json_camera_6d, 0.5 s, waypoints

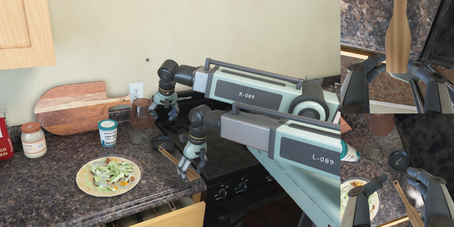R -28 9 1135, -9 63 77, 99 -5 16, 42, tips 0 -30 145, 12 29 147, -12 29 147. L 78 221 1014, -8 87 48, 82 -22 54, 43, tips 0 30 145, 12 -31 147, -12 -30 146. Camera 707, 5 -89 -45
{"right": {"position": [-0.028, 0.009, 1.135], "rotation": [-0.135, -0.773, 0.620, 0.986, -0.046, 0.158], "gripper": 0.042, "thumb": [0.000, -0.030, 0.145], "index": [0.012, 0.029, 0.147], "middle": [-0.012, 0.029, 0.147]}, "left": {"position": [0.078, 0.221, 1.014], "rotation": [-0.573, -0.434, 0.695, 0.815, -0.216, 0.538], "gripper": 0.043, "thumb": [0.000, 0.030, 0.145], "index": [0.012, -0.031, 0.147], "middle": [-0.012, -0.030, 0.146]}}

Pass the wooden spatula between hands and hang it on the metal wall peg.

{"right": {"position": [-0.029, 0.007, 1.135], "rotation": [-0.135, -0.773, 0.620, 0.986, -0.046, 0.158], "gripper": 0.042, "thumb": [0.000, -0.030, 0.145], "index": [0.012, 0.029, 0.147], "middle": [-0.012, 0.030, 0.147]}, "left": {"position": [0.017, 0.175, 1.051], "rotation": [-0.305, -0.671, 0.676, 0.942, -0.110, 0.316], "gripper": 0.028, "thumb": [0.000, 0.014, 0.140], "index": [0.012, -0.018, 0.143], "middle": [-0.012, -0.019, 0.143]}}
